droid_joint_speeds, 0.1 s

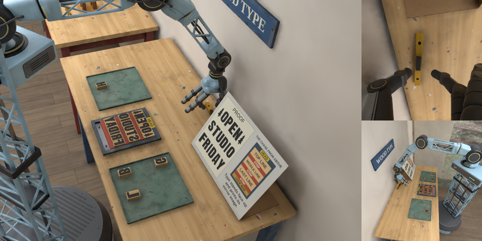R joints 45 79 6 65 -10 37 -170, 658 -532 926, -1 1 -100, -69 72 1, 47, tips 0 -36 176, 30 123 159, 0 34 178, -30 125 157. Torso joints 860. Base. Camera -603 -1003 2139, 64 31 -71, 49 -87 5

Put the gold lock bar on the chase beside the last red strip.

[0.04, 0.07, 0.04, -0.06, -0.07, 0.00, 0.06, 0.69, 0.000, 0.000, 0.000, 0.000, 0.000, 0.000, 0.000, 0.000, 0.000, 0.000, 0.000, 0.000, 0.001, 0.000, 0.000, 0.00]
